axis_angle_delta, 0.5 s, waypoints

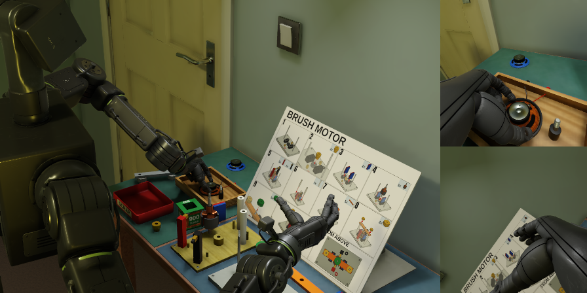R 505 -220 250, 42 89 16, 90 -43 1, 81, tips 13 -10 103, 18 89 104, 3 90 105, -11 90 102, -24 88 86. L 527 258 30, 47 -27 -84, -51 -86 -1, 30, tips 13 -10 105, 12 -68 105, 5 -37 62, -9 -34 55, -18 -32 50. Base. Camera -99 -1059 884, 40 80 -45, 90 -45 0

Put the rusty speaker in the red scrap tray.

right position: 0.0 0.0 0.0; rotation: -0.91 0.41 0.02 0.1
left position: -0.1 -0.1 0.2; gripper: 0.1; thumb: 0.1 -2.2 -0.4; index: 0.2 2.2 -0.4; middle: 0.0 0.0 -0.3; ring: 0.0 0.0 -0.3; little: 0.1 0.0 -0.2
base: 0.0 0.0 0.0
